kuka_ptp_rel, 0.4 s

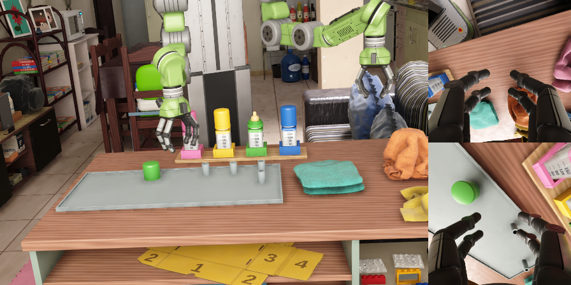R joints 16 -16 62 65 125 143 -7, 469 -306 107, 2 2 -100, -41 91 1, 64, tips 19 -40 146, 18 40 146, -18 40 146, -18 -40 146. L joints 16 3 73 36 60 -148 -85, 539 331 189, 0 0 -100, 62 79 0, 34, tips 18 25 146, 18 -25 146, -18 -24 146, -18 24 146. Torso joints 727. Base. Camera 2003 -631 594, -92 26 -30, 30 95 -8

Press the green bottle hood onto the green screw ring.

R: PTP_REL {A1 10.70, A2 5.36, A3 -5.17, A4 -4.21, A5 4.52, A6 -6.79, A7 -8.13}
R: GRIP(63.5)
